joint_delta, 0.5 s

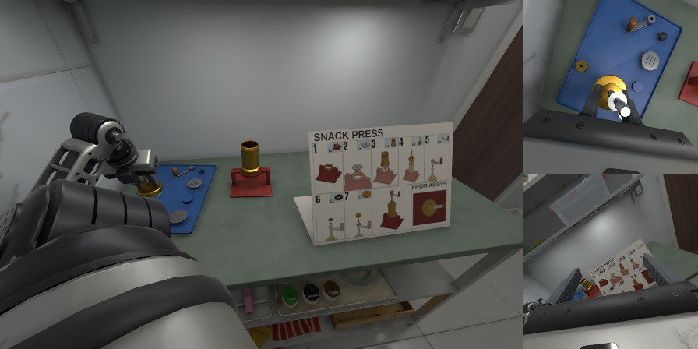R joints 55 45 -7 135 -106 68 40, 407 -124 1218, 68 73 -7, 68 -67 -30, 110. L joints -45 32 85 124 -126 105 26, 116 603 897, 19 35 -92, 88 -48 0, 32. Torso joints 344. Base. Head 50 36. Camera 96 67 1233, 52 62 -59, 76 -64 0

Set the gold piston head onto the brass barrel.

R500500501499501500500500 L515721435451578524600492 E499500
